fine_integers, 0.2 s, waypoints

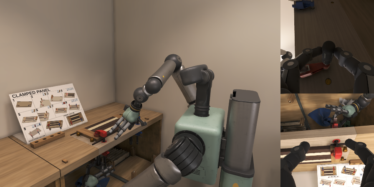R 437 25 959, 43 -7 -90, 17 98 1, 64, tips 0 -41 145, 23 102 129, 0 40 146, -23 100 131. L 630 26 698, 8 -86 50, 100 10 0, 18, tips 0 20 145, 23 -101 130, 0 -15 146, -23 -101 131. Base. Camera -67 885 1413, 42 -87 -24, -90 -44 1
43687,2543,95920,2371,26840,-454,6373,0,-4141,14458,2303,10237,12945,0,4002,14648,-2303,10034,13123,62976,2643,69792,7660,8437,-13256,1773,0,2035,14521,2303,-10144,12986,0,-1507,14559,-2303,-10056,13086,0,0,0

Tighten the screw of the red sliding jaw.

43302,2483,96045,2382,26892,-485,6555,0,-4254,14456,2303,10230,12954,0,4079,14648,-2303,10338,12823,62932,2577,69764,7561,8490,-13108,149,0,-365,13221,2303,-9544,13486,0,1693,12659,-2303,-9456,13586,-4,-4,-2
